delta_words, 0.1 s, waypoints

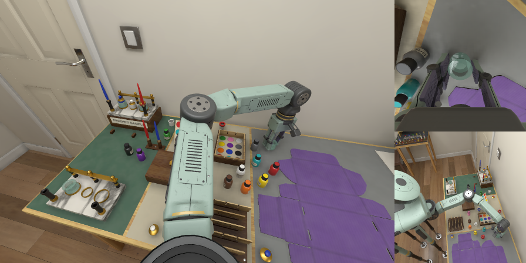R 335 515 481, 0 100 0, 96 0 29, 40. Base. Camera 547, 0 68 73, 100 0 0

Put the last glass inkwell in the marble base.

R up 35 close 6 B500500500
